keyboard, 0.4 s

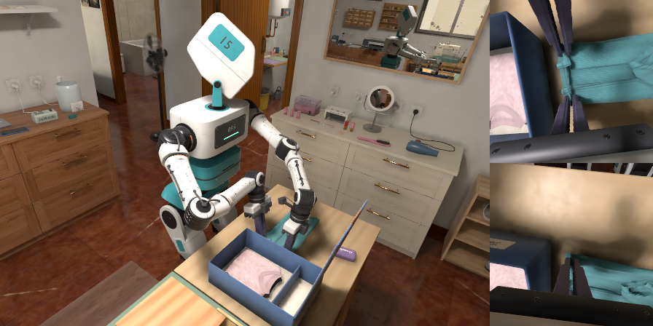R 127 895 946, 19 95 -24, 61 8 79, 7. L 221 896 878, -12 99 -3, 58 9 81, 7. Base. Camera 924, 3 50 87, 100 -6 0

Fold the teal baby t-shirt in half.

R> r23 w2 x1 L> r22 w1 x1
